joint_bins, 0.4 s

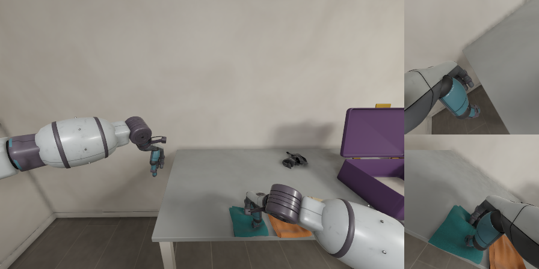R joints 75 58 -60 125 34 -76 63, 656 -210 822, 1 0 -100, 100 0 1, 35, tips 21 32 153, 30 86 154, 6 89 154. L joints 120 48 -94 95 69 -68 50, 827 221 944, -17 0 -99, -99 3 17, 56, tips 21 -20 153, 30 -96 154, 6 -97 154. Torso joints 407. Base. Head 0 24. Camera 238 0 1392, 91 0 -41, 0 -100 0

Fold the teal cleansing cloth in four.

128 128 128 129 128 128 128 106 128 121 128 128 134 128 128 132 128 128 128 128 128 128 128 128 120 128 128 128 128 128 128 128 128 128 128 128 128 128 128 128
